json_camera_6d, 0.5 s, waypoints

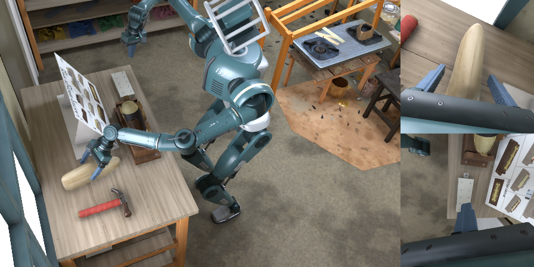R -319 -365 1869, -24 68 70, -69 38 -61, 0. L -470 149 1698, -57 75 33, -59 -65 48, 88. Base. Camera 1476, 7 -64 -77
{"right": {"position": [-0.319, -0.365, 1.869], "rotation": [0.677, 0.632, -0.376, -0.694, 0.379, -0.612], "gripper": 0.000}, "left": {"position": [-0.470, 0.149, 1.698], "rotation": [-0.575, -0.081, -0.814, -0.585, -0.654, 0.479], "gripper": 0.088}, "base": [0.000, 0.000, 0.000]}

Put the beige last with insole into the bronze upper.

{"right": {"position": [-0.319, -0.365, 1.869], "rotation": [0.677, 0.632, -0.376, -0.694, 0.379, -0.612], "gripper": 0.000}, "left": {"position": [-0.471, 0.151, 1.700], "rotation": [-0.575, -0.083, -0.814, -0.584, -0.655, 0.479], "gripper": 0.088}, "base": [0.000, 0.000, 0.000]}
